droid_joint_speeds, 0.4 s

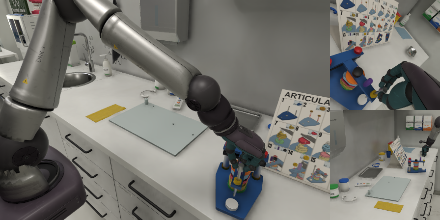R joints 5 32 -56 105 56 25 -34, 416 -391 178, 3 0 -100, 53 -85 2, 8, tips 15 35 124, 23 57 125, 6 59 125, -10 43 56, -22 42 51. Torso joints 680. Base. Camera -4 -484 549, 68 56 -48, 63 -77 -1

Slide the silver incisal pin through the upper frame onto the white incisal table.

[0.12, 0.02, 0.17, 0.03, 0.12, -0.11, -0.13, 1.00, 0.000, 0.000, 0.000, 0.000, 0.000, 0.000, 0.000, 0.000, 0.000, 0.000, 0.000, 0.000, 0.000, 0.000, 0.000, 0.000, 0.000, 0.000, 0.000]
